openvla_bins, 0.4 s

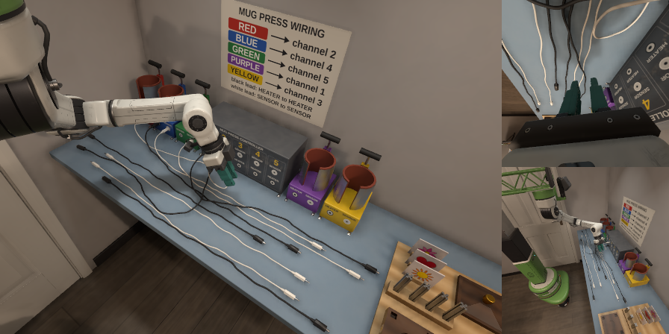R -61 36 860, 34 73 59, 19 -66 72, 22. Base. Camera 736, 8 -72 -69

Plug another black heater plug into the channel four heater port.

194 174 91 125 162 160 59 128 128 128
